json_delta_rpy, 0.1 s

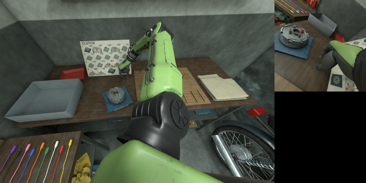R 415 -558 91, -2 6 -100, 80 60 1, 14, tips 15 27 125, 15 68 126, 6 43 74, -10 40 66. Base. Head -66 52. Camera 80 -69 616, 25 -56 -79, -91 -41 0

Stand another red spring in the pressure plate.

{"arm": {"position": {"x": -7.9, "y": -17.3, "z": -1.2}, "rotation": {"roll": 0.0, "pitch": 0.1, "yaw": -3.9}}}
